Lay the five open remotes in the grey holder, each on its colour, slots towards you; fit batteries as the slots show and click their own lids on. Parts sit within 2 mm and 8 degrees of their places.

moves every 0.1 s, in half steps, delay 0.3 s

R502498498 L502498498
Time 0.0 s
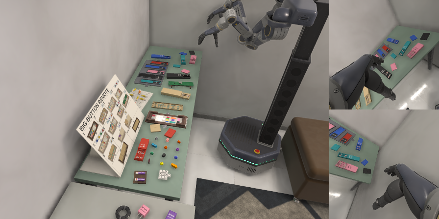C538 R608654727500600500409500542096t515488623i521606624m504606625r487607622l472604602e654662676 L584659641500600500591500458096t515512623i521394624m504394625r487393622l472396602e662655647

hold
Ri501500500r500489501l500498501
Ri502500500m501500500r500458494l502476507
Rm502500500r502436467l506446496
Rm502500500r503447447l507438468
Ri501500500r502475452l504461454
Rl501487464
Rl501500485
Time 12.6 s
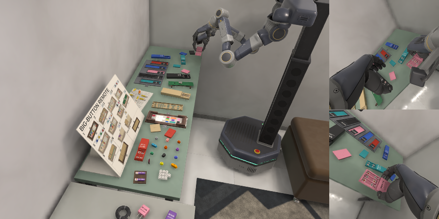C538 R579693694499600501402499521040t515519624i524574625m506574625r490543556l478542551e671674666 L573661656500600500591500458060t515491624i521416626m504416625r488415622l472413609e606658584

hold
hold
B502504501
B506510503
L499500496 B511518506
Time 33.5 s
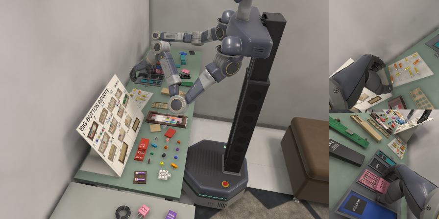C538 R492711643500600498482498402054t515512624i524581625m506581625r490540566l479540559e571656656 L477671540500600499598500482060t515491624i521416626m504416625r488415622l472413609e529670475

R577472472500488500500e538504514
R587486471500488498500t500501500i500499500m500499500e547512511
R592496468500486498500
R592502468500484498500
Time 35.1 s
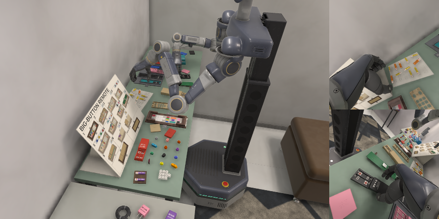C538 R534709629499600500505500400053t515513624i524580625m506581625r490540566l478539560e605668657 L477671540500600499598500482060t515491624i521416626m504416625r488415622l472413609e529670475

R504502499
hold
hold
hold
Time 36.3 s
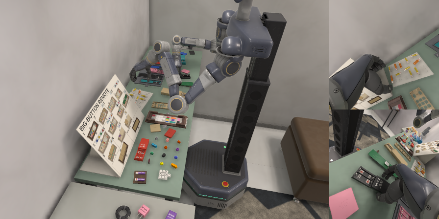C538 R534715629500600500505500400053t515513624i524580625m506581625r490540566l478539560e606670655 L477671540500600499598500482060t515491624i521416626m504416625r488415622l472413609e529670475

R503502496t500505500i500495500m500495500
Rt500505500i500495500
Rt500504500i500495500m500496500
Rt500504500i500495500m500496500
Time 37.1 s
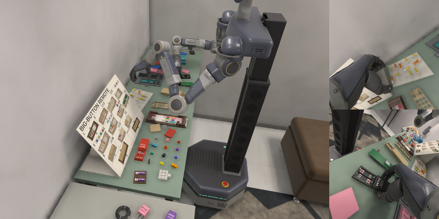C538 R534715629499600500505500400041t515518624i524573626m506574625r490540566l478539560e606670655 L477671540500600499598500482060t515491624i521416626m504416625r488415622l472413609e529670475

Rt501518496i499492498m500492498
Rr500500497
R503502494t501517496i499490498m500491497r500500497l501500497
R501502494m500491498
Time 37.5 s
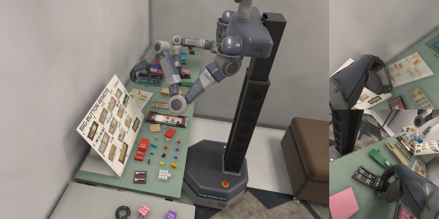C538 R534715629499600500505500400039t515519624i524573625m506574625r490540564l479539558e606670655 L477671540500600499598500482060t515491624i521416626m504416625r488415622l472413609e529670475

Rt501517497r500500497
Rr500500497l500500498
hold
hold
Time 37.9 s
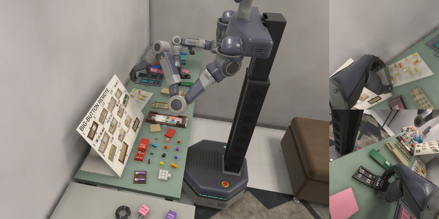C538 R533715629499600500505500400038t515519624i524573625m506573625r490540561l479539555e606670655 L477670540500600499598500482060t515491624i521416626m504416625r488415622l472413609e529670475

R503500496r500501498l500501498
R503496496
R503484496
R503470496r499501499l500501499
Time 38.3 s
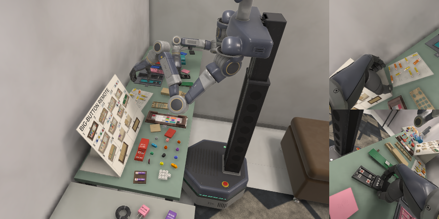C538 R533715629499600500505500400038t515519624i523572625m506573625r490540558l479539553e606670655 L477671540500600499598500482060t515491624i521416626m504416625r488415622l472413609e529670475

R499450496
R486438496e462466524
R455446493500506500500r500502499l500501500e437460525
R422462492500512500500e414464517
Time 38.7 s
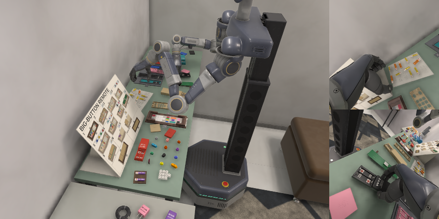C538 R533710629499600500505500400038t515519624i523572625m506573625r490541557l479540551e605668656 L477671540500600499598500482060t515491624i521416626m504416625r488415622l472413609e529670475

R406478491500514500500e404468507
R402488491500512500500e403468497
R403496489502512500500e405470487
R403502489502514500500e406472479
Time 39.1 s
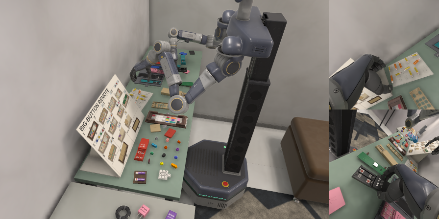C538 R520699628500600500499500400038t515519624i524572625m506573625r490543556l478542551e590661660 L477671540500600499598500482060t515491624i521416626m504416625r488415622l472413609e530670475

R404512491500514502500e409474472
R410520492500512502500e412476464
R430534493502510500500e425484460
R452544495502508502500e441492463
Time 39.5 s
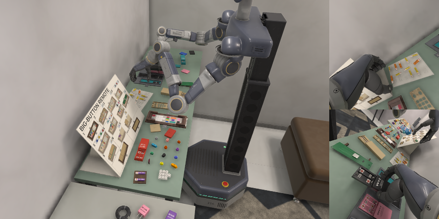C538 R498699627501600500489500401038t515519624i524572625m506573625r490543556l478542551e572655657 L477671540500600499598500482060t515491624i521416626m504416625r488415622l472413609e530670475

R478544497502504502500
R498536498
R506520499
hold
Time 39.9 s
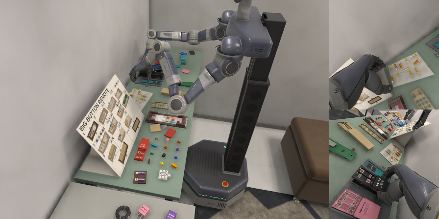C538 R483706626500600500483500402038t515519624i524572625m506573625r490543556l478542551e562654651 L477671540500600499598500482060t515491624i521416626m504416625r488415622l472413609e530669475

hold
hold
R507500497502502502500
R509502497501502504500
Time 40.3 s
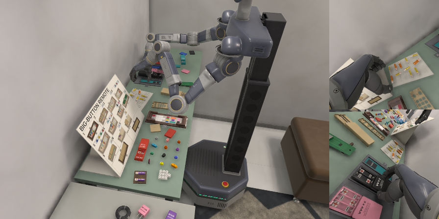C538 R483710626500600500483500402038t515519624i524572625m506573625r490543556l478542551e562655651 L477670540500600499598500482060t515491624i521416626m504416625r488415622l472413609e530669475

R509506497
R506508499
R505510497500500500500
R505510497
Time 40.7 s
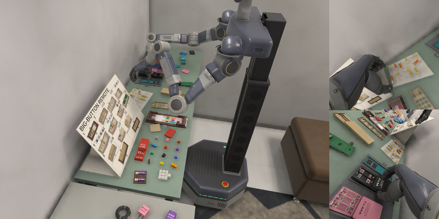C538 R483711626498600500482500402038t515519624i524572625m506573625r490543556l478542551e564657651 L477671540500600499598500482060t515491624i521416626m504416625r488415622l472413609e530670475

R505508497
R505508495
hold
hold
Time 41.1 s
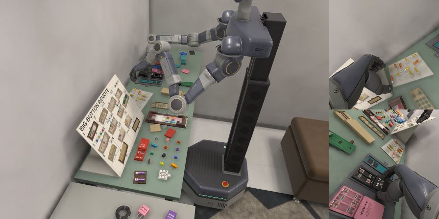C538 R483713627498600500482499402038t515519624i524572625m506573625r490543556l478542551e564657650 L477671540500600499598500482060t515491624i521416626m504416625r488415622l472413609e530670475

Rt501514498i500493499m499494498 L499486504
Rt500505500i500498500m500498500 L496466512500502500500
Rt500499500i500501500m500501500 L493446521500506500500
R507498497t500498500i500502500m500502500 L489430529502508500500
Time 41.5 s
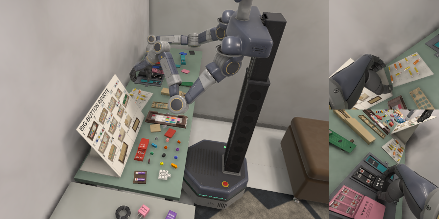C538 R483714626498600500482500402039t515519624i524572625m506573625r490543556l478542551e564658650 L477669540500600500598500482060t515491624i521416626m504416625r488415622l472413609e529669475

R507496497t500497500i500503500m500503500 L487418534502508500500
R505492497t500496500i500504500m500504500 L486412536500508500500
R505474497t500496500i500505500m500506500r500498503l501498502 L489418533500508500500e451412565
R510460489500498500500r500498506l501498505 L492430527502506500500e464422559
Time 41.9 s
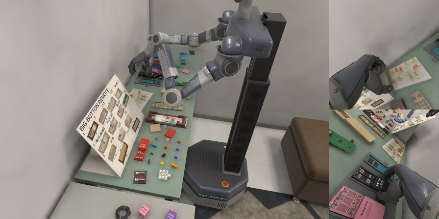C538 R483713626498600500482500402043t515517625i524574625m506574625r490543556l478542551e564658650 L475657546500600500597500478060t515491624i521416626m504416625r488415622l472413609e519657482

R521454469500488500500t500499500i500503500r500499504l500499504 L493448519502504500500
R531456444502476500500t500501500i500501500m500499500r500499503l500499503 L496466512
R540466427502468498500m500499500r500500502l500500502 L499484504502502500500
R543474420500462498500e474488488
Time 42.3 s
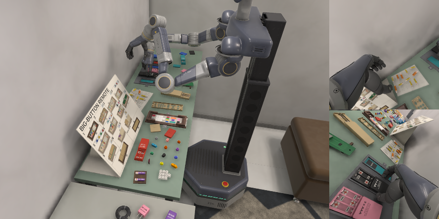C538 R484707625498600500483499401052t515513625i524579625m506580625r490541560l479540554e564656652 L472639554500600500596500473060t515491624i521416626m504416625r488415622l472413609e512643489

R545480416500462498500r500500502l501500502e474492486
R546482414500462498500r500500502e473496482
R548486414500462498500r500500502l500500502e471498477
R548486414500462498500r500500502l500500502e471496475
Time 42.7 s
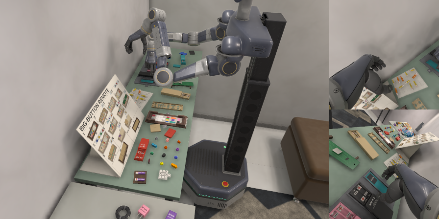C538 R492700610498600500509500400051t515514625i524580625m506580625r490541562l478540557e562655651 L471636555500600500596500471060t515491624i521416626m504416625r488415622l472413609e512642490

R548488414500462498500e470496473
R546490414502462498500e470498471
R546488414502464500500r500499501e468496469
R545488416500464498500e469494467
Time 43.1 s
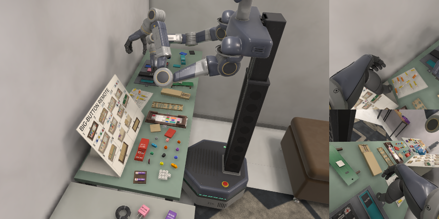C538 R502696591499600500537500407051t515514625i524580625m506580625r490541565l478539559e555654645 L471636556500600500596500472060t515491624i521416626m504416625r488415622l472413609e512642490

R542488424500466498500
R537488433500470500500
R528490448500478500500
R520494465500484500500
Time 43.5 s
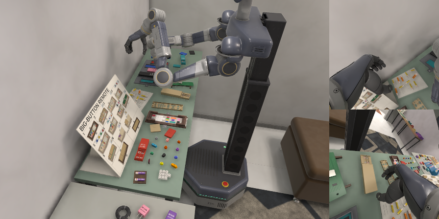C538 R511694573500600500562500422051t515514625i524580625m506580625r490540566l478539560e547653637 L471636555500600500596500472060t515491624i521416626m504416625r488415622l472413609e512642490

R511498481
hold
hold
hold
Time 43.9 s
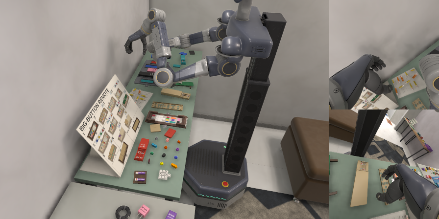C538 R516691563500600500574501432051t515514625i524580625m506580625r490540566l479539560e543652631 L471636555500600500596500472060t515491624i521416626m504416625r488415622l472413609e512642490

hold
L503502492
L504504490
hold
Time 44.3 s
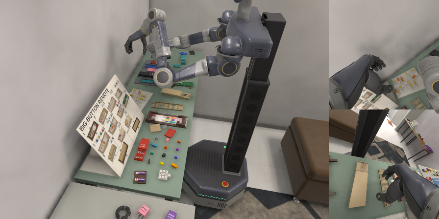C538 R516691563500600500574500432051t515514625i524580625m506580625r490540566l479539560e543652631 L471636556500600500596500472060t515491624i521416626m504416625r488415622l472413609e512642490

L503502494
hold
hold
hold
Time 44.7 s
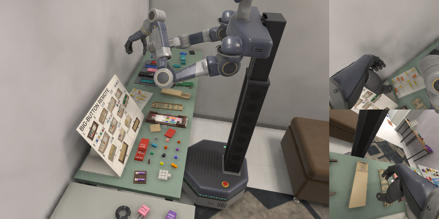C538 R516691563500600500573500432051t515514625i524580625m506580625r490540566l479539560e543652631 L471636555500600500596500472060t515491624i521416626m504416625r488415622l472413609e512642490

B501505500
B502514500
B504526500
B507537501
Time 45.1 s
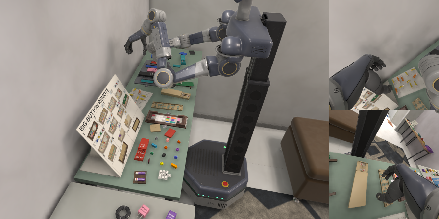C538 R516691563500600500573500432051t515514625i524580625m506580625r490540566l479539560e543652631 L471636555500600500596500471060t515491624i521416626m504416625r488415622l472413609e511642489

B509546501
B511553499
B513557498
B514560497
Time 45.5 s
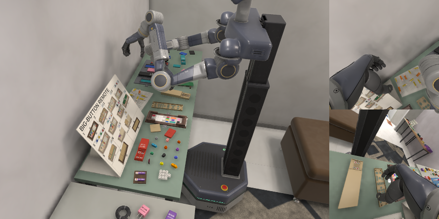C538 R511692548500600500574500432051t515514625i524580625m506580625r490540566l479539560e538652616 L465637539500600500596500472060t515491624i521416626m504416625r488415622l472413609e507642474

B515564496
B514565498
B512561500
B511556500
